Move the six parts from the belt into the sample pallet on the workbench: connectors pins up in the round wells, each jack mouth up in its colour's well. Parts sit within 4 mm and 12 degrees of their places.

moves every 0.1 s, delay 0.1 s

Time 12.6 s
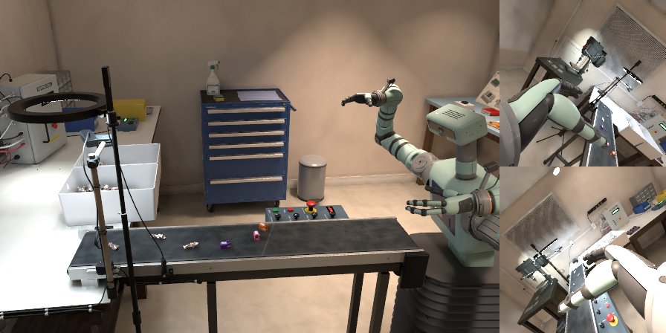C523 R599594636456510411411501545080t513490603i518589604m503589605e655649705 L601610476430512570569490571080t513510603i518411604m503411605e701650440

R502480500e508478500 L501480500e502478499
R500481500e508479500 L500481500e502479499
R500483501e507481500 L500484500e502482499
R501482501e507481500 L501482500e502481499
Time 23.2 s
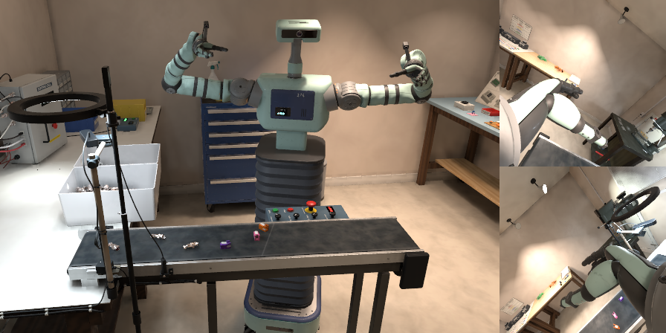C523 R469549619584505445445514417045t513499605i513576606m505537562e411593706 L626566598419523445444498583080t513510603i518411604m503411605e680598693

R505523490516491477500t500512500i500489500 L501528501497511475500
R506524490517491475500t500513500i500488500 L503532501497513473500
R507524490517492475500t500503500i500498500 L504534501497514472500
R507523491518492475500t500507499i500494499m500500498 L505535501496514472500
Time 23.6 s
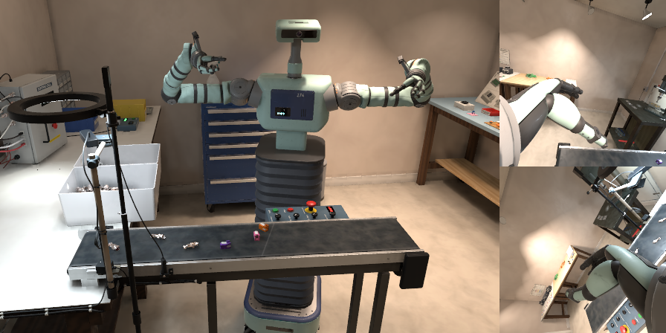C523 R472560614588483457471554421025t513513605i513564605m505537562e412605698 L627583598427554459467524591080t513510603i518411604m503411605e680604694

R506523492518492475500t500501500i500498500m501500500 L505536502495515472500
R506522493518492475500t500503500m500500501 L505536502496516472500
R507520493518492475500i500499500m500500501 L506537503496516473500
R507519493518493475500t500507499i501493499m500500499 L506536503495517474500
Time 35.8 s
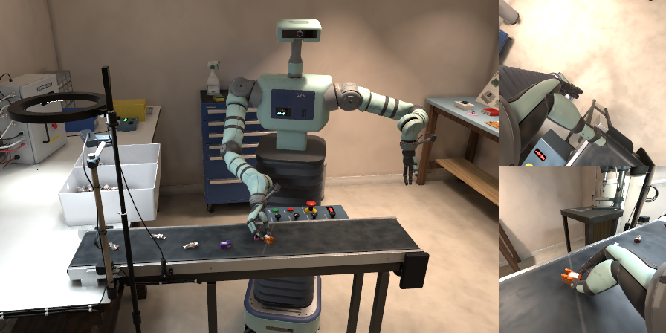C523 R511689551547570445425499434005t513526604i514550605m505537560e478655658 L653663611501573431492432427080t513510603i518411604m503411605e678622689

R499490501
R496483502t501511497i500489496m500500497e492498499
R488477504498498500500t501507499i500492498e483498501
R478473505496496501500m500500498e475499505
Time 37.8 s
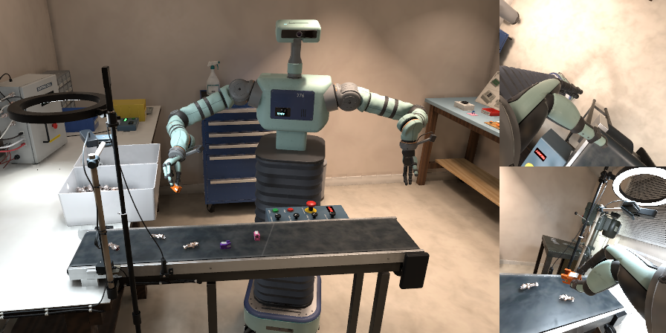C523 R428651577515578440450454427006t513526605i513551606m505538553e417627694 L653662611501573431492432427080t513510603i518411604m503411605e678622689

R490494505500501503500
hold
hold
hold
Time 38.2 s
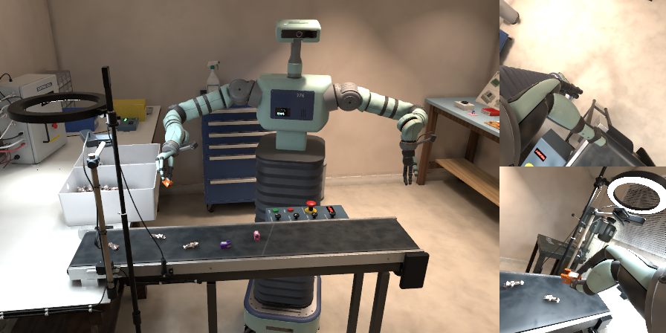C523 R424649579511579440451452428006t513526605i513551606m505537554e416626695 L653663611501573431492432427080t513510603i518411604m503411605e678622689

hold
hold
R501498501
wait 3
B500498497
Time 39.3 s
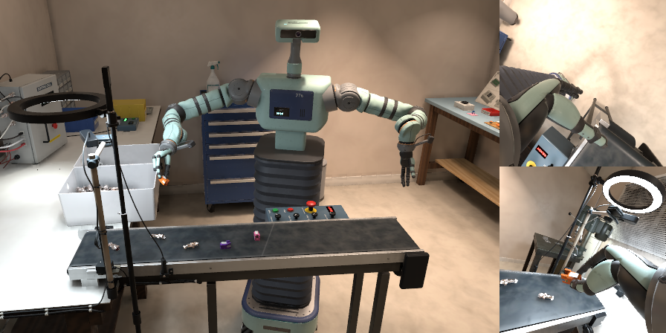C523 R416648585508579439448451430006t513526605i513551606m505537554e408626703 L645663607498573431489431428080t513510603i518411604m503411605e669622681

B506460448
B507454440
B507449433
L501498503500500500500 B507445428
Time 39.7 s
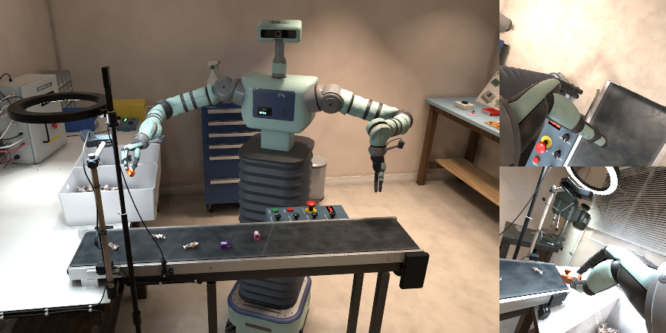C523 R376649609498579439436452440006t513526605i513551606m505537554e390626729 L606663592487573433477432431080t513510603i518411604m503411605e642622660

L501498503 B507443425
B507442423
B507442424
B507443426
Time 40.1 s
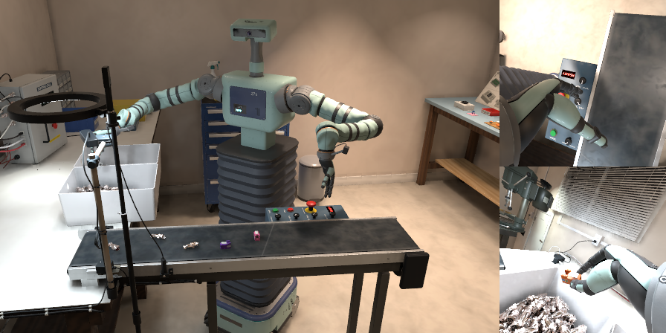C523 R337649647486579440426452454006t513526605i513551606m505537554e376626757 L559663584473573437463432437080t513510603i518411604m503411605e613622645

B507446429
B507450434
B506455441
R503497499500500501500 B506461450
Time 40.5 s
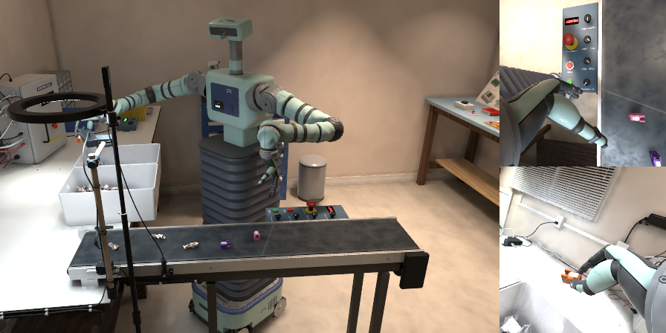C523 R301649702472579445417452473006t513526605i513551606m505537554e366626803 L501662588459573445449432447080t513510603i518411604m503411605e565622633

B505468459
R504497498 B504477469
B502486480
B501494492
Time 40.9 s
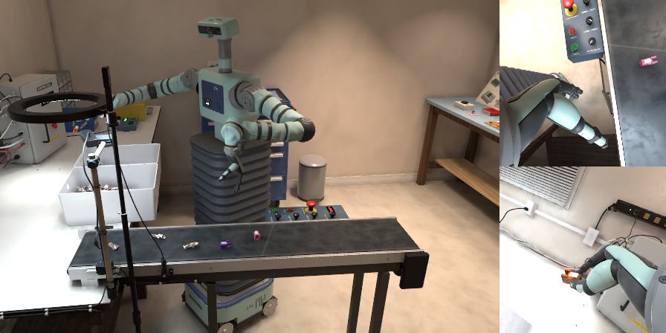C523 R289649731466579448414451483006t513526605i513551606m505537554e365626820 L474662594453573450443432454080t513510603i518411604m503411605e547622632

hold
hold
hold
hold
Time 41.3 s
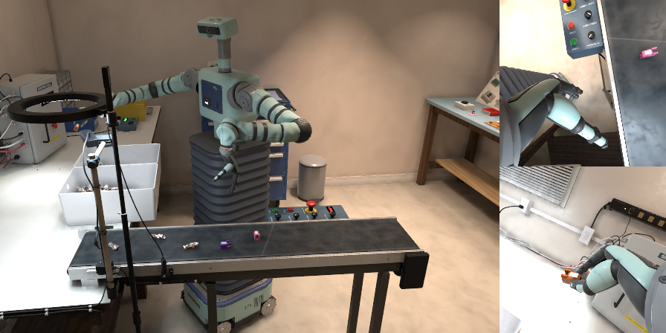C523 R290649731465579449414451483006t513526605i513551606m505537554e365626821 L474663594452573451443432454080t513510603i518411604m503411605e546622631

hold
hold
hold
hold
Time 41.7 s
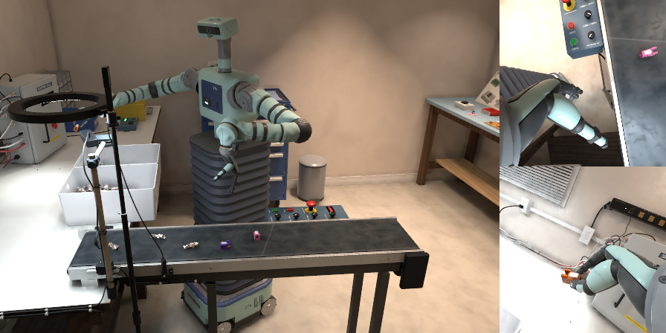C523 R289649732465579449414451483006t513526605i513551606m505537554e365626820 L473662594453573451443432454080t513510603i518411604m503411605e546622631

hold
R504499502503498502500
R507501505508495504500
R513505509514490507500
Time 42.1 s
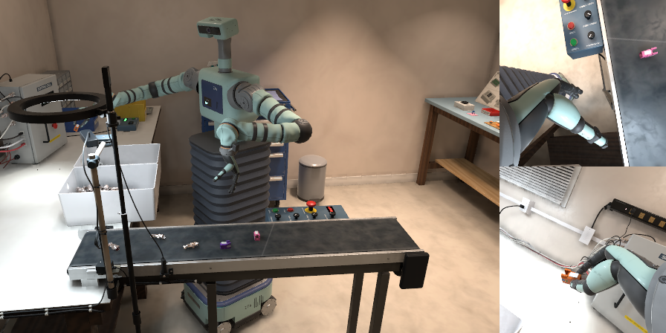C523 R290649732465579450415451481006t513526605i513551606m505537554e365626821 L474663594453573451443432454080t513510603i518411604m503411605e546622631

R518508512519487510500
R524511515521484511500t500508498i501490497
R529514516522482510500t500510497i501489496
R534518517523481509500t501512497i502488496
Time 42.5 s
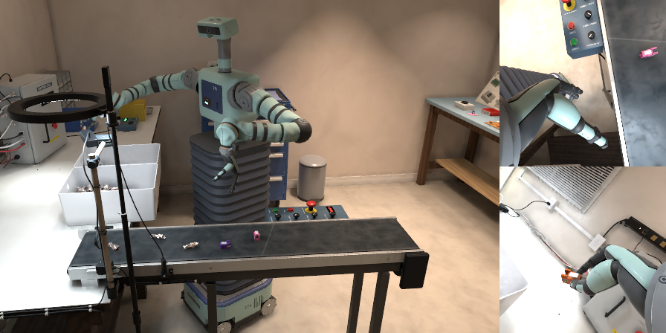C523 R299655738461586468431449448006t513526605i513551606m505537554e368616829 L474662594453573451443432454080t513510603i518411604m503411605e546622631

R537522517523481509500t501513496i502486495m500501499
R540525518523480508500t502515495i503485494
R542526519522479507500t502516495i503484494
R543527520522478506500
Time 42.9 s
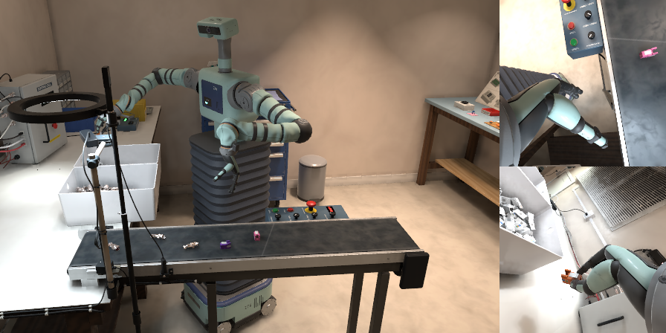C523 R315665746455588486458465416005t513526605i513550606m505538553e372606835 L474663594453573451443432454080t513510603i518411604m503411605e546622631

R545529520522478506500
R546529520521477505500
R546528520520477505500
R544527520519477506500
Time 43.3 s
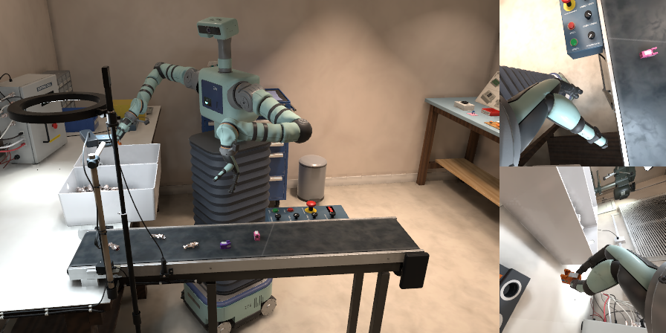C523 R332676754450586497487489401005t513526605i514550606m505538553e374602838 L474663594453573451443432454080t513510603i518411604m503411605e546622631

R540525518517479505500
R530518513512484503500
R519510508508489502500
R509505505504494501500t502514496i501486495
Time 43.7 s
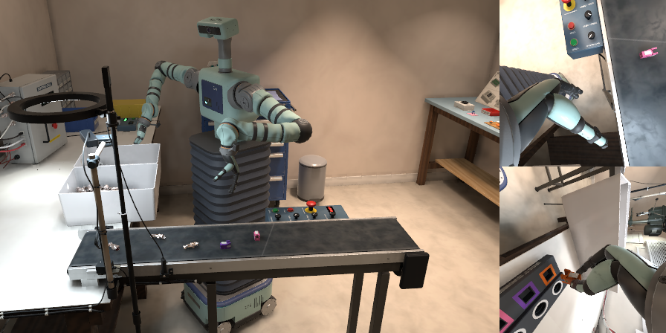C523 R349687761443582501519515403005t513526605i514550606m505538553e375601839 L474663594453573451443432454080t513510603i518411604m503411605e546622631

Rt501509498i500491497
Rt501508498i500492497
Rm500499501
hold
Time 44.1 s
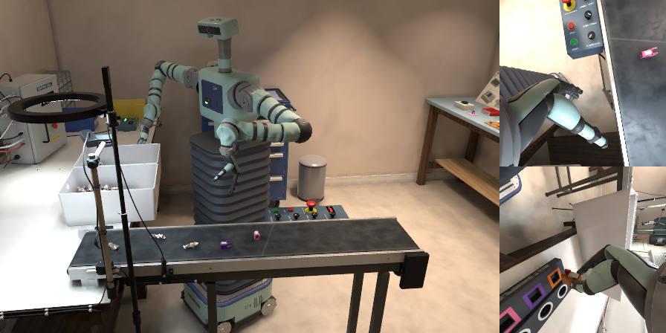C523 R350688762442582501522517404006t513525605i513550606m505538553e375601839 L474663594453573451443432454080t513510603i518411604m503411605e546622631

Ri501492498
hold
R500499500
hold
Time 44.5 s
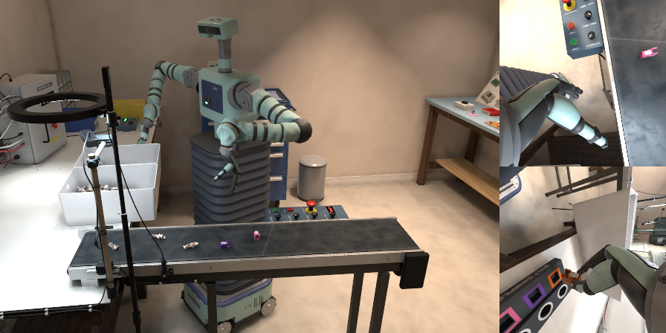C523 R350688762442582501522517404006t513525605i513551606m505537554e375601839 L474663594453573451443432454080t513510603i518411604m503411605e546622631

hold
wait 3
R496501500500502500500
R492504499500503499500
R491506499500503499500
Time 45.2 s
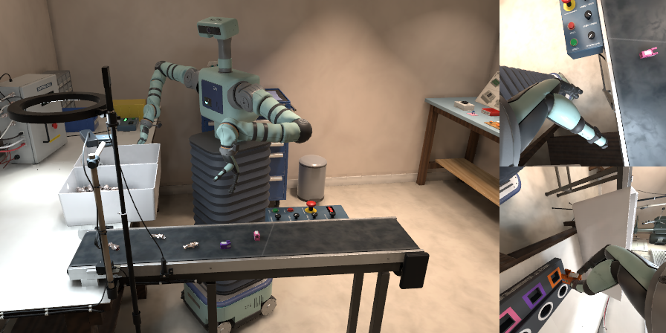C523 R350689762442582502521517404006t513525605i513551606m505537554e375601839 L474663594453573451443432454080t513510603i518411604m503411605e546622631

R492507499501504499500
R494508499501504499500
R496508499500503499500
R498507500
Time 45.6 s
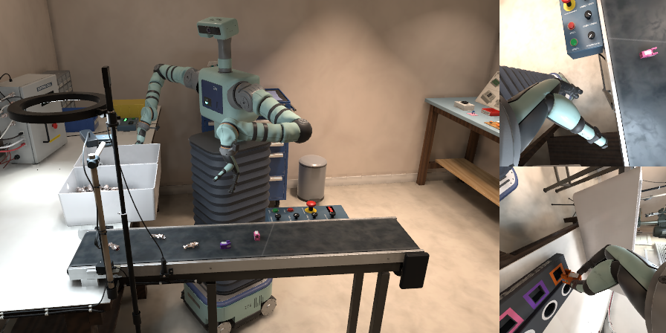C523 R346693761444583505516517403006t513525605i513551606m505537554e373605837 L474663594453573451443432454080t513510603i518411604m503411605e546622631

R500505501
R500504501
R500503500
R500502500
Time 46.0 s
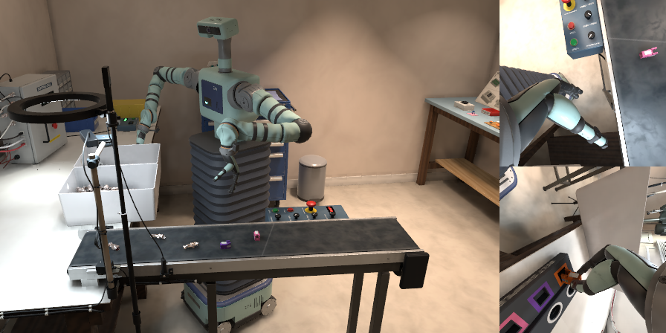C523 R345696761445583506515517403006t513525605i513551606m505537554e373608837 L474663594453573451443432454080t513510603i518411604m503411605e546622631

R500501500e499501499
R499501498e497502496
R498500497499500501500e498503497
R499500499497500503500
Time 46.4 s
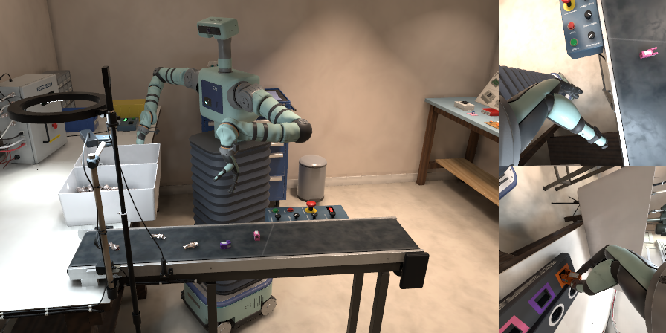C523 R345697761445583506515517403006t513525605i513551606m505537554e372609836 L474663594453573451443432454080t513510603i518411604m503411605e546622631

R502502502494500504500
R504503504491500506500
R504504505490500508500t502510498i502490497
R503505505490500507500t502511497i502489496
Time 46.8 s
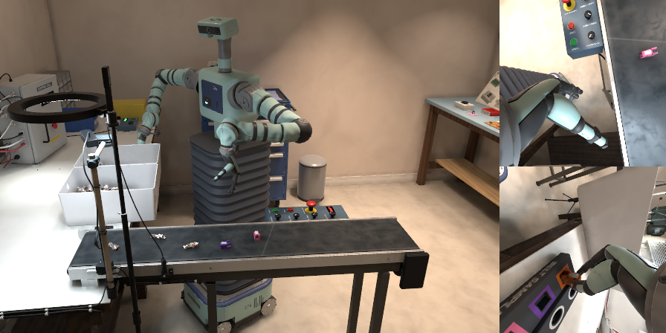C523 R345698761440580499514510401006t512525605i513550606m505537554e376613839 L474663594453573451443432454080t513510603i518411604m503411605e546622631

R503504504492500506500t502513496i502487495m500501499
R502504503496501504500t502514496i502486495
R501503501t501513496i502488496
Rt501508498i501492498
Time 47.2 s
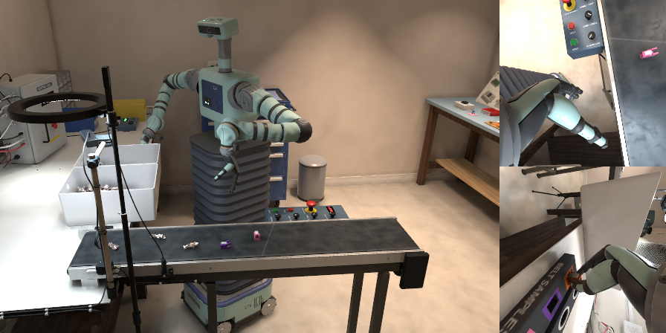C523 R346701762433574491513500401005t513526605i513550606m505538553e385622845 L474662594452573451443432454080t513510603i518411604m503411605e546622631

hold
R500499500m500499501
hold
Rt500506499i501493498
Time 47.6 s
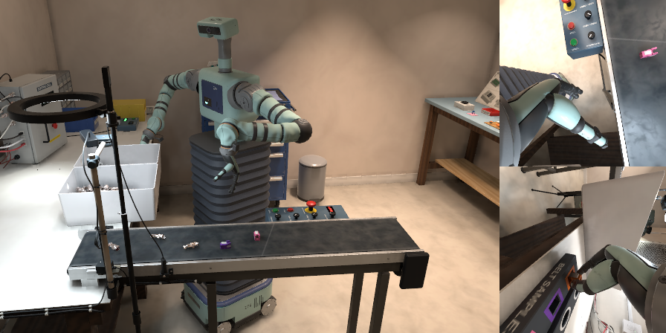C523 R346701762433574491513500401006t513526605i513551606m505538553e385622845 L474663594453573451443432454080t513510603i518411604m503411605e546622631

Rt500502499i500498499m500501500
Rt500499500i500501500m500501499
Rt500499500i500502500
Rt500498500i500502500
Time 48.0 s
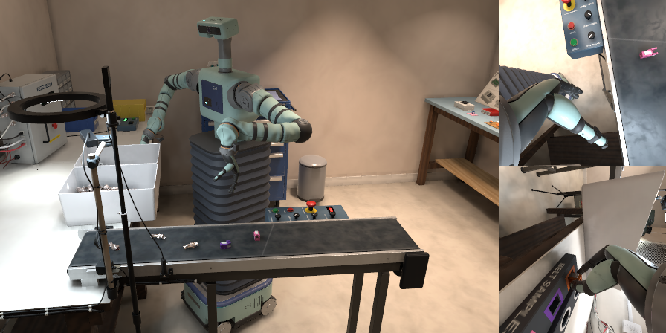C523 R346701762433574491513500401008t513524605i513552606m505538553e385622845 L474663594453573451443432454080t513510603i518411604m503411605e546622631

Rt500498500i499502500
Rt500495500i499506500m500500501
Rt500492500i500509500m500499505
Rt500494499i500508499m500499504
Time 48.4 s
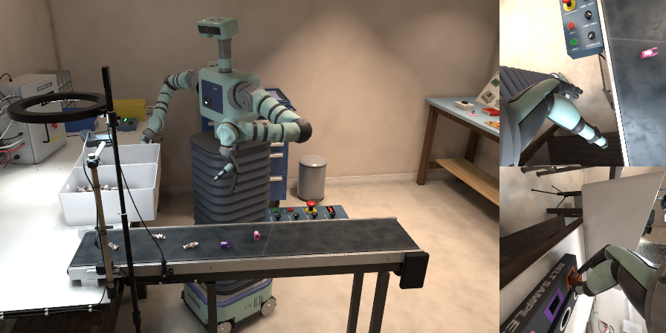C523 R346701762433574491513500401013t513521605i512556606m505538553e385622845 L474663594453573451443432454080t513510603i518411604m503411605e546622631

Rt500497499i500504499m500499506
Rm500500505
Rm500500505
Rm500500502
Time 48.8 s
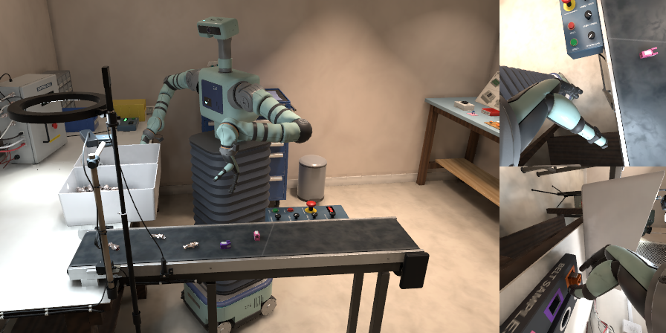C523 R346701762433574491513500401019t513517604i512562605m505537561e385622845 L474663594453573451443432454080t513510603i518411604m503411605e546622631

Rm500500502
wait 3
R501497500
R502494500
R504488501
R505483501499499501500
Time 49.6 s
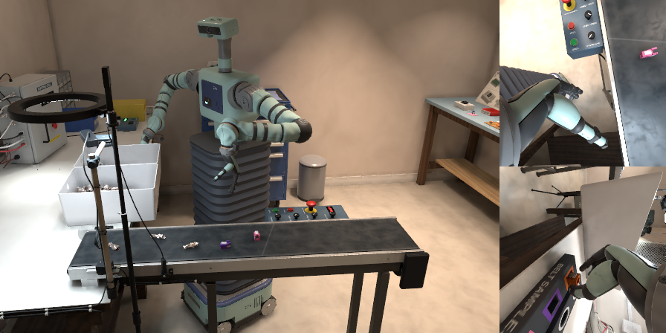C523 R347699762433574491513500401019t513517604i512562605m505537562e385619845 L474663594453573451443432454080t513510603i518411604m503411605e546622631

R503476496498499502500
R498469490497499503500
R490463482495499504500
R483459476493499505500
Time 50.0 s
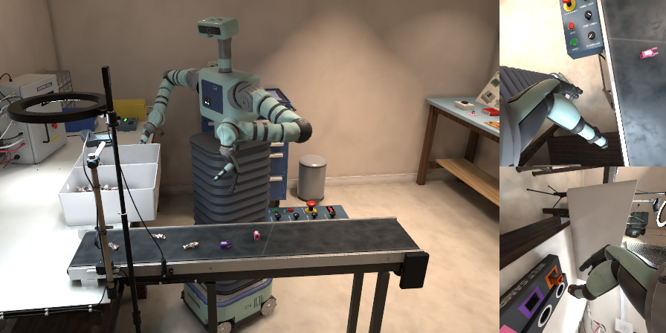C523 R347690760431572489514498401019t513517604i512562605m505537562e384614846 L474662594453573451443432454080t513510603i518411604m503411605e546622631

R481458472492499505500e488490491
R483458469491499504500e488494491
R485459467488500501500e489501490
R487461464486501498500e487506487
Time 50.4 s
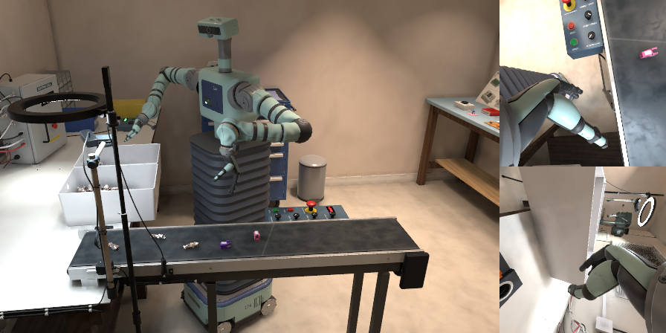C523 R340672748427565480516487402019t513517604i512562605m505537562e379609842 L474663594453573451443432454080t513510603i518411604m503411605e546622631

R490467459484501492500
R494475455482501486500
R499482452481501481500
R503485450482500478500
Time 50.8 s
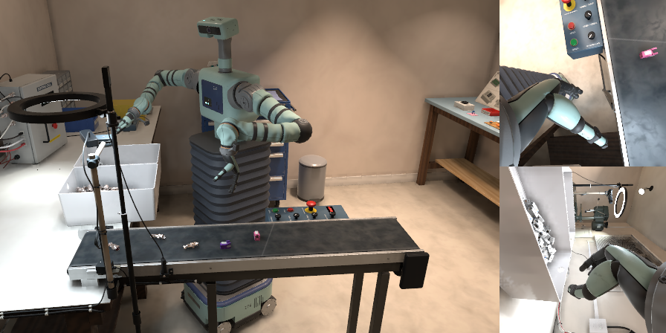C523 R335658729434567466511463408019t513517604i512562605m505537562e372615835 L474663594453573451443432454080t513510603i518411604m503411605e546622631

R506485452484499478500
R507484457485498480500
R506486469489498485500
R505489481493498491500
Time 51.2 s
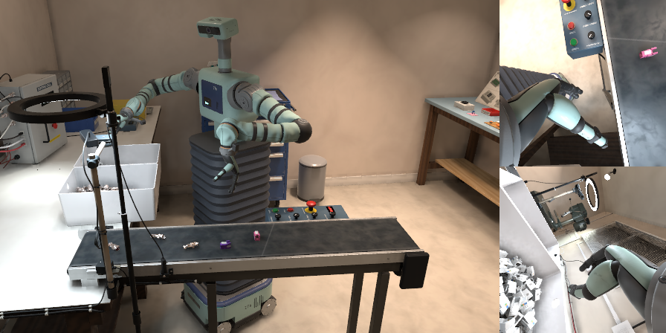C523 R338651708458574448495441420019t513517604i512562605m505537562e365624822 L474663594453573451443432454080t513510603i518411604m503411605e546622631

R504493492
R502497499499500499500
hold
hold
